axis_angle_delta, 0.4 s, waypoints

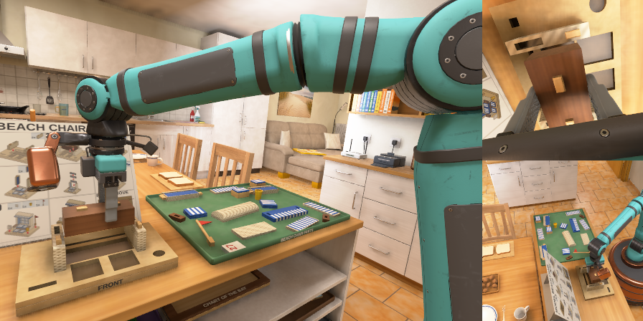R 429 566 912, 0 0 -100, -91 -42 0, 57. Base. Camera -127 427 1136, 95 -24 -18, -22 -97 9

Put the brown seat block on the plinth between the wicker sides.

position: 0.1 0.0 -0.3; rotation: 0.95 0.09 0.29 0.1; gripper: 4.7
base: 0.0 -0.1 0.0
